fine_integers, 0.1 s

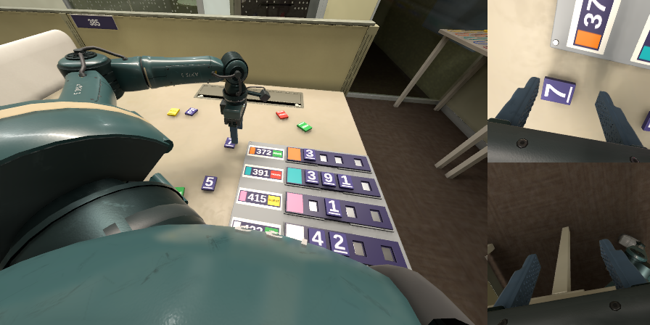R 551 -296 111, 1 -1 -100, -85 -53 0, 72. L 416 380 72, 1 -1 -100, -85 -52 -1, 68. Base. Head 42 49. Camera 87 52 457, 48 44 -76, 67 -74 0
55084,-29589,11080,27458,-15225,111,7165,41563,38028,7164,27376,-15397,187,6770,0,0,0,7361,8636

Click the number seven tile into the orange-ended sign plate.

55104,-29584,11041,27453,-15222,114,7165,40991,40742,5464,27405,-15402,128,6770,3,3,-4,7338,8628
